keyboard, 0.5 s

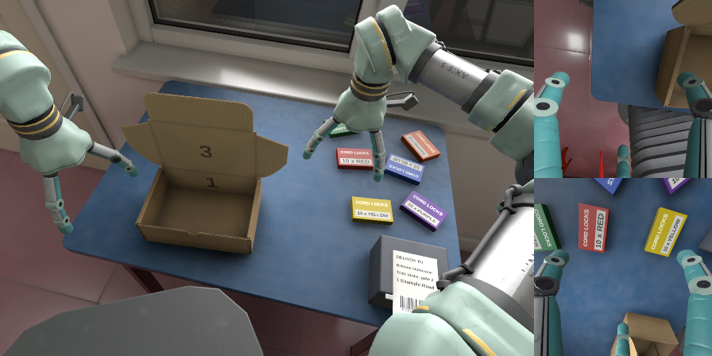R 175 497 433, 0 100 0, -37 0 -93, 142, tips 0 -82 147, 71 41 147, -71 41 147. L -311 484 326, -1 100 0, 90 1 44, 142, tips 0 82 146, 71 -40 147, -71 -40 147. Base. Camera 620, 2 81 58, 100 -2 0

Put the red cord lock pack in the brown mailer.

R> a1 r1 s1 L> a1 s1 B 12 -25 4.2
